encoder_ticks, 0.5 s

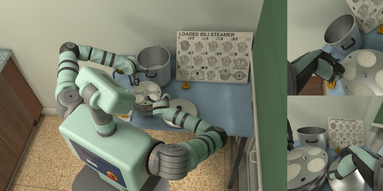R joints 54 23 -77 104 29 -80 149, 432 87 161, 15 60 -79, 97 -22 2, 29, tips 13 11 104, 13 68 106, 5 37 62. L joints 78 63 -93 109 82 -87 136, 467 255 189, -14 -10 -99, -77 -61 17, 26, tips 12 -21 104, 17 -59 105, 3 -59 105. Torso joints 380. Base. Camera -326 -490 1412, 46 42 -78, 55 -83 -12
2661,2310,1174,3226,2373,1138,3741,29,13,11,104,13,68,106,5,37,62,2934,2770,985,3292,2985,1057,3598,26,12,-21,104,17,-59,105,3,-59,105,380,0,0,2048

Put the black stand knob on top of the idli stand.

2660,2309,1173,3225,2372,1139,3741,29,13,11,104,13,67,106,5,37,63,2936,2711,997,3324,2947,1070,3526,11,15,-43,97,17,-43,100,3,-51,103,380,0,0,2048
